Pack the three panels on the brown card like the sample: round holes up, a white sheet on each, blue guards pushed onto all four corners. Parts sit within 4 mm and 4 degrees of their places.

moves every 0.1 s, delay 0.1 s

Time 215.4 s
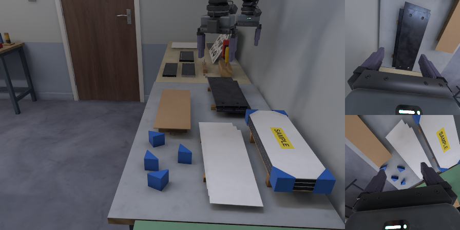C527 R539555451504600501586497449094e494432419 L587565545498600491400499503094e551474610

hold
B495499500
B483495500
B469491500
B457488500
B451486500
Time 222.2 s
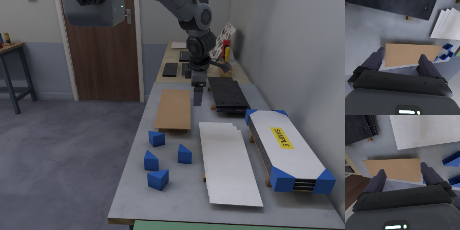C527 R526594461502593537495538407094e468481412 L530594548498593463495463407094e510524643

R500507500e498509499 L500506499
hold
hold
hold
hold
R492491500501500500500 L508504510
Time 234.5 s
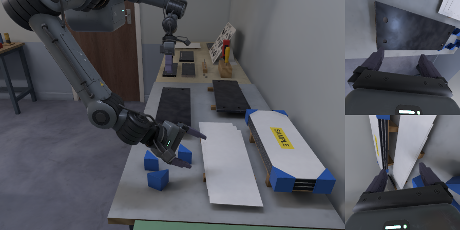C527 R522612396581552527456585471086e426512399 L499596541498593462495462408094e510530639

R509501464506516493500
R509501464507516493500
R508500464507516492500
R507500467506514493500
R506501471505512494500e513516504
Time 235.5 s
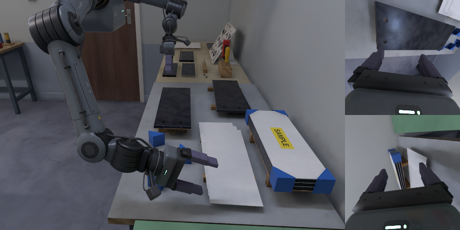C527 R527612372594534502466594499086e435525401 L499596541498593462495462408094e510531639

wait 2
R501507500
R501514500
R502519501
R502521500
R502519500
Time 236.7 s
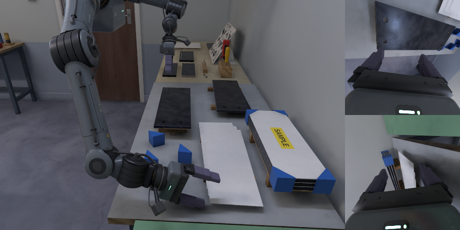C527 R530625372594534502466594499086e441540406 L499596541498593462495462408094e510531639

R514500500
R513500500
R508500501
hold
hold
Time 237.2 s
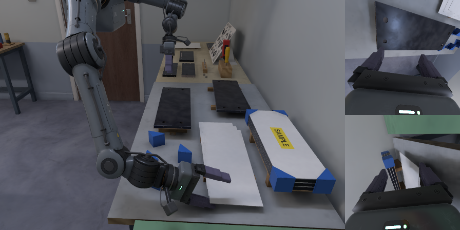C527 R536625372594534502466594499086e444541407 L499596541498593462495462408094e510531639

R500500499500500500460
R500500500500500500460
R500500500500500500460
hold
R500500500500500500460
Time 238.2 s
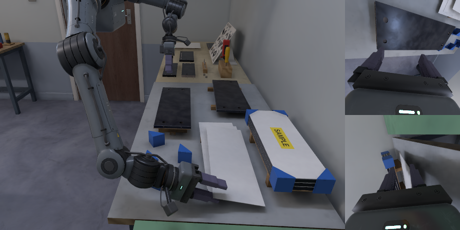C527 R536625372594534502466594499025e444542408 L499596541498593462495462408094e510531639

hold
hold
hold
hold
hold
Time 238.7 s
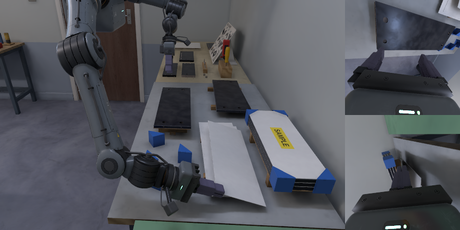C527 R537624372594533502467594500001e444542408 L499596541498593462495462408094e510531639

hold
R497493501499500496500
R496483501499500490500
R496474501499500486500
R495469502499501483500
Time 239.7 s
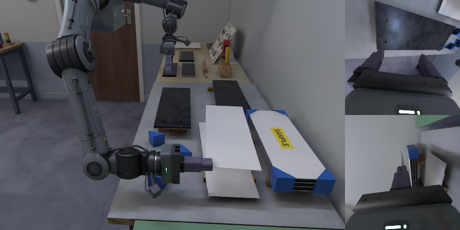C527 R526604381600496493503600496000e435538405 L499596541498593462495462408094e510531639

R481490522498506497500e486492496
R484491519498505497500e488497498
R485491518498505497500e484500500
R484493519498504497500e479504502
R483494521499504498500e475506503
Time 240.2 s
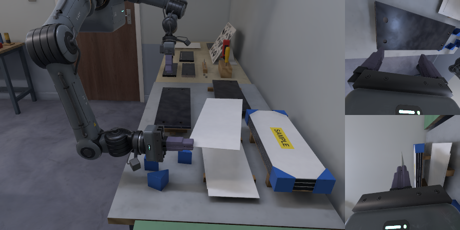C527 R516598392598491481508599491000e425536404 L499596541498593462495462408094e510530639

R483494522499504498500e474506504
R483493522498503498500e475506505
R480495530499502498500e472509508
R476497540e469510510
R475503547501497500500e468511512
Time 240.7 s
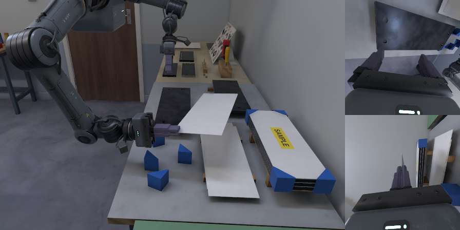C527 R505595407596488475509599488000e410539407 L499596541498593462495462408094e510531639

R478509549502493502500e469511514
R482515550504490503500e471509514
R485520551505487504500e477507512
R486523551505485505500e486506509
R485524550505486505500
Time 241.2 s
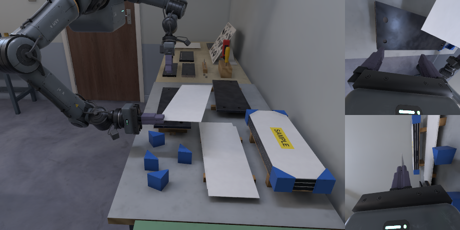C527 R494602435599495491505600495000e397544414 L499596541498593462495462408094e510531639

R482525546504490504500
R480524543503494502500
R482520535502496501500
R487515525
R493508513
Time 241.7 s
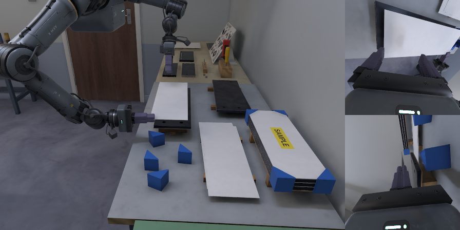C527 R486613456600500504500600500000e392551421 L499596541498593462495462408094e510531639

hold
R500500500500500500500
hold
hold
R500507500 L496507492501501500500
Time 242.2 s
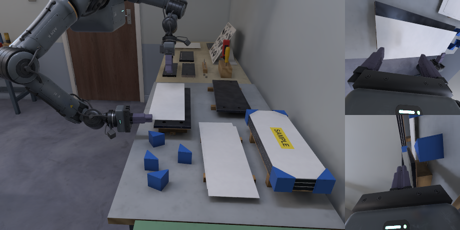C527 R484615459600500504500600500000e390553423 L499596541498593462495462408094e510531639

R500513499500501500500 L491516483503502499500
R500513499 L486524473505503498500e513505457
R500510499500501500524 L483528467506503498500e514501445
R500506499 L480528464508502499500e511501435
L475526463510501499500e507494423
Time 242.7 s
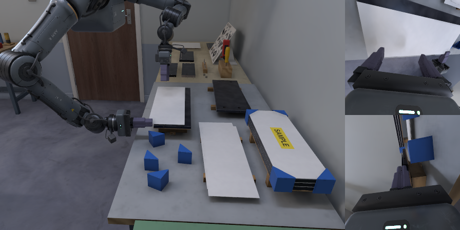C527 R484621459600500503500600500000e390557427 L492608528499595470490470405094e516533614

L471519462512499499500e502479412
L470513464514497500500e492471407
L473511469515497500500e481484418
R498500500 L477511474513497500500e476498437
R491500500 L488514485508498500500e482507465
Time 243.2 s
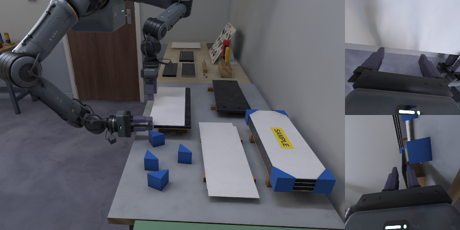C527 R484621459600500503500600500024e390557427 L477617509500600495494495400094e510525570

R484499500 L501517495e492508489
R482493499 L509512500
R485486495 L513503499
R489479491 L515500498
R493475490 L515500498
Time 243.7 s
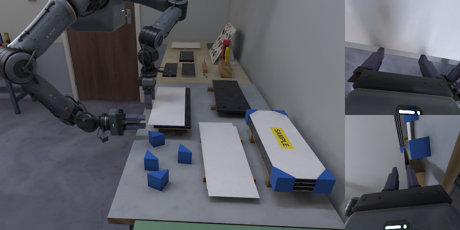C527 R476617457600500503500600500024e387550423 L479623506500600500495500400094e508527568

R495477492 L513500500
R496482494 L509499500
R497490496 L505500500
hold
R500499500 L500500501
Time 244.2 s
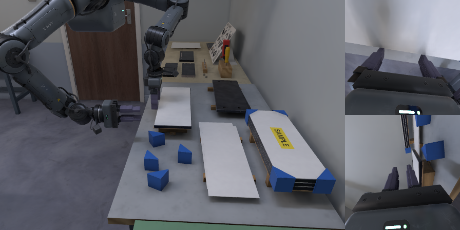C527 R473608454600500503500600500024e388543418 L484623506500600500495500400094e509526569

hold
hold
hold
R509498508498497502500 L498489500
R519496518496493504500 L497479502
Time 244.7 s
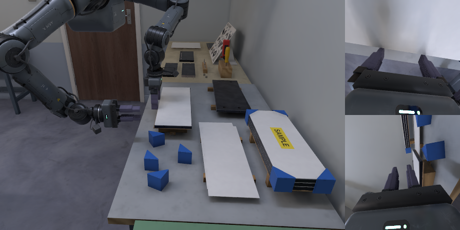C527 R475607455600501505499600498024e389543417 L484621506500600499495499400094e510525569

R529494525494489505500 L508478511499500500500e511483516
R534492531493486506500 L521482522497500500500e517475529
R537491535492486507500 L532490531496500500500e519478542
R537492535492486508500 L536497535496500501500
R536492534492485508500 L537500535496500501500
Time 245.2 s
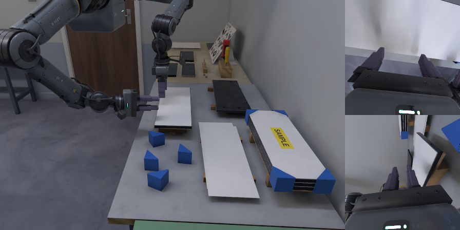C527 R493603472595515527489598483024e404537408 L496613519500600494495494400094e518516587

R535492532491485508500 L538500534496501500500e508500552
R534493530491485508500 L538501535496501500500
R533494528492486508500 L538501535496500501500
R532496526492486508500 L538501535496500500500
R532497523491487509540 L538500535496500500500
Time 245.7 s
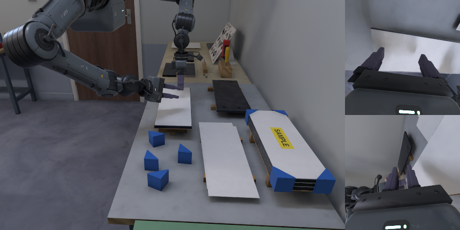C527 R512600489581535548482591464024e418535404 L517613538499599486494486401094e520515615

R531497521490487509540 L538500535495500500500
R530497519490487509540 L538500535495501500500
R529499516491487510540 L538500535496501500500
R529500514490487510540 L539500534496500500500
R528501512490488510540 L539500534496500500500
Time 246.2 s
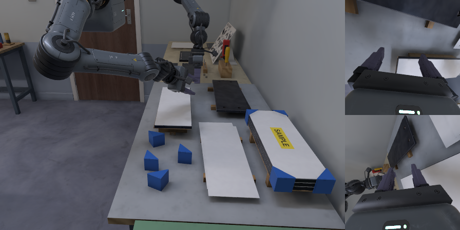C527 R529598498560557556479579443061e433545408 L539613557498597478493477403094e515513635

R527501511490488510533 L538500535496500500500
R525501509489488510500 L537500535496500500500e495497515
R525501508489488510500 L538500535495500500500e497495511
R526502507489488510500 L539500534495501500500e497500507
R526501507489488510500 L538500535496501500500e500502502
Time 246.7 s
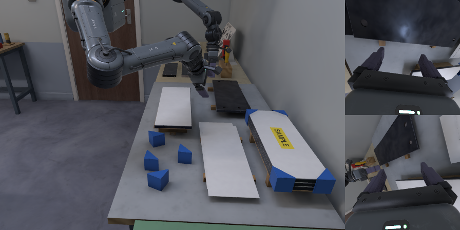C527 R544599504536576554480562424094e462552420 L560613576498595469492469405094e512512642

R525502506489489510500e557487530 L537500534496500501500
R526503506489489510500e557476530 L536500533496500500500
R529505505489488510500e556468533 L532500528496500500500
R531509505489489509500e553465539 L525500523497500500500
R533518503491492507500e542468540 L514500512
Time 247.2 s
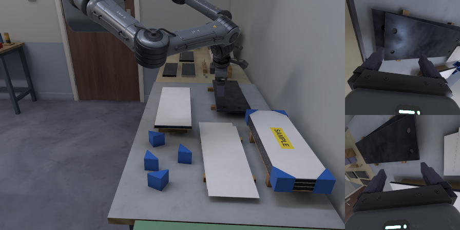C527 R560602507509590542489543410094e493539438 L578613593497592462492462408094e514514638

R532526500495495504500e534475539 L504500504
R525526498497498502500e522484531
R518521497e512494522
R509512498
hold
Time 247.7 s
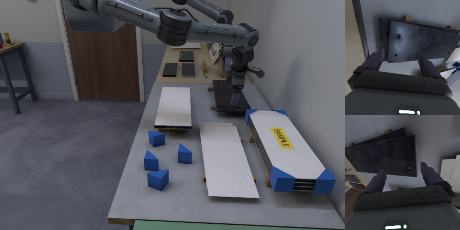C527 R572613507503593537492537408094e504532454 L579613594497593462492462408094e514514637

hold
hold
hold
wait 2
R500511502 L500511499
R500521505 L500521497
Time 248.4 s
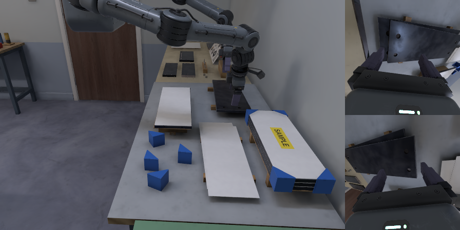C527 R572614507503593537491537408094e504533454 L580613594497593462492462408094e515515637

R499524507 L499525494
R500522507 L500522493
R501514509 L499515490
R501506512 L500506489
R502502513 L500501488
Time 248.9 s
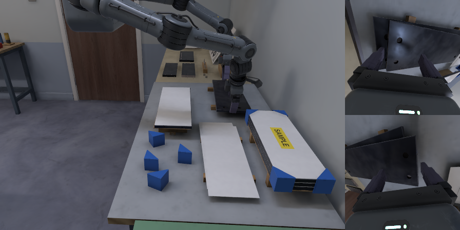C527 R572624511503593537491537408094e505536461 L579624590497592462492462408094e516522631

R502501513 L499500487
R501499514 L499499486
R501499514
hold
hold
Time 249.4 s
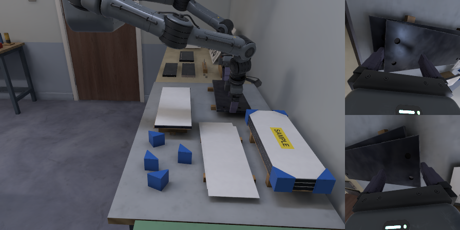C527 R572625512503594533490533406094e506536463 L579625589497594466493466406094e516521630

hold
R500488513 L498488486
R498479512 L496478485
R491474506 L488475479
R481476499 L479477473
